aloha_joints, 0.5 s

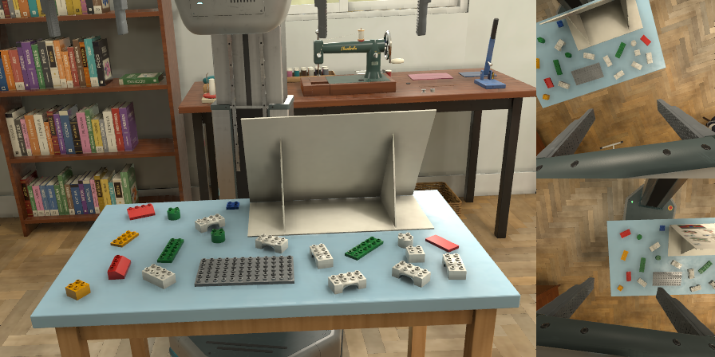R joints 100 43 -83 123 -76 97 -99, 488 -184 473, 0 0 -100, 0 100 0, 128. L joints 103 47 -93 87 99 -97 40, 656 344 475, 0 0 -100, 0 100 0, 128. Torso joints 844. Base. Camera 1476 335 557, -92 -17 -36, -17 98 -5
[1.800, 0.829, -1.621, 1.524, 1.719, -1.694, 0.701, 1.00, 1.749, 0.753, -1.456, 2.141, -1.333, 1.698, -1.730, 1.00, 0.844, 0.000, 0.000, 0.000]

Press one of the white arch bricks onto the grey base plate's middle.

[1.746, 0.843, -1.627, 1.563, 1.687, -1.646, 0.626, 0.69, 1.728, 0.741, -1.485, 2.177, -1.365, 1.661, -1.487, 0.73, 0.844, 0.000, 0.000, -0.001]
